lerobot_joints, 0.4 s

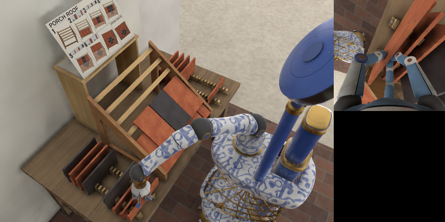R joints -55 59 4 61 -4 60 60, 388 510 803, 0 0 -100, 100 -2 0, 4, tips 0 -16 145, 3 5 145, -7 5 144. Torso joints 481. Base. Camera -31 923 2173, 34 -53 -78, -85 -53 -1
{"j1.pos": -55.3, "j2.pos": 58.7, "j3.pos": 4.0, "j4.pos": 61.4, "j5.pos": -4.1, "j6.pos": 59.7, "j7.pos": 60.4, "grip.pos": 3, "thumb_x.pos": 0.0, "thumb_y.pos": -15.9, "thumb_z.pos": 145.4, "index_x.pos": 3.1, "index_y.pos": 4.8, "index_z.pos": 145.0, "middle_x.pos": -6.6, "middle_y.pos": 4.9, "middle_z.pos": 143.6, "t1.pos": 480.7, "forward.pos": 0.0, "left.pos": 0.0, "turn_left.pos": 0.0}

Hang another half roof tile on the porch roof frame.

{"j1.pos": -51.4, "j2.pos": 41.4, "j3.pos": 5.0, "j4.pos": 81.6, "j5.pos": -1.5, "j6.pos": 55.4, "j7.pos": 59.9, "grip.pos": 22, "thumb_x.pos": 0.0, "thumb_y.pos": 12.8, "thumb_z.pos": 127.6, "index_x.pos": -27.8, "index_y.pos": -15.6, "index_z.pos": 113.0, "middle_x.pos": 22.9, "middle_y.pos": -13.3, "middle_z.pos": 115.4, "t1.pos": 480.8, "forward.pos": 0.0, "left.pos": -0.1, "turn_left.pos": 0.0}
